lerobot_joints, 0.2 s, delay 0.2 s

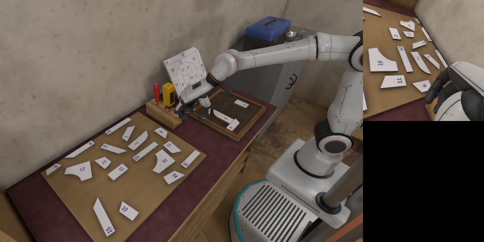R joints -29 4 107 7 44 -41, 527 331 115, -4 -2 -100, 68 73 -4, 26, tips 24 33 155, 24 99 156, 9 62 105, -14 57 93, -30 55 85. Torso joints 408. Base. Camera 46 849 744, 54 -50 -67, -67 -74 1
{"j1.pos": -28.9, "j2.pos": 3.5, "j3.pos": 107.1, "j4.pos": 7.2, "j5.pos": 43.7, "j6.pos": -40.9, "grip.pos": 19, "thumb_x.pos": 24.0, "thumb_y.pos": 33.4, "thumb_z.pos": 154.9, "index_x.pos": 23.9, "index_y.pos": 99.4, "index_z.pos": 156.1, "middle_x.pos": 9.0, "middle_y.pos": 62.1, "middle_z.pos": 105.5, "ring_x.pos": -13.8, "ring_y.pos": 56.8, "ring_z.pos": 93.4, "little_x.pos": -30.1, "little_y.pos": 55.1, "little_z.pos": 84.7, "t1.pos": 407.7, "forward.pos": 0.0, "left.pos": 0.0, "turn_left.pos": 0.0}

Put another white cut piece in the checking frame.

{"j1.pos": -38.3, "j2.pos": 15.5, "j3.pos": 95.6, "j4.pos": -13.4, "j5.pos": 38.2, "j6.pos": -3.1, "grip.pos": 19, "thumb_x.pos": 23.9, "thumb_y.pos": 33.5, "thumb_z.pos": 154.9, "index_x.pos": 23.9, "index_y.pos": 99.4, "index_z.pos": 156.0, "middle_x.pos": 9.0, "middle_y.pos": 62.1, "middle_z.pos": 105.6, "ring_x.pos": -13.9, "ring_y.pos": 56.9, "ring_z.pos": 93.6, "little_x.pos": -29.9, "little_y.pos": 55.1, "little_z.pos": 84.1, "t1.pos": 407.6, "forward.pos": 0.0, "left.pos": 0.0, "turn_left.pos": 0.0}
